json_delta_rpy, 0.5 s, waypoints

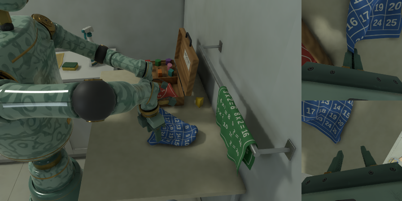R 480 -106 133, 10 10 -99, 46 -89 -4, 49. L 493 130 54, 15 -15 -98, -64 -77 2, 3. Base. Camera 437 -788 805, 4 80 -60, 100 -8 -4

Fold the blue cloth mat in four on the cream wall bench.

{"right": {"position": {"x": 9.0, "y": 56.4, "z": -25.2}, "rotation": {"roll": -4.2, "pitch": 4.1, "yaw": -16.7}}, "left": {"position": {"x": -0.4, "y": 19.6, "z": 4.3}, "rotation": {"roll": -1.4, "pitch": -2.5, "yaw": -5.5}, "grip": 0.04}}
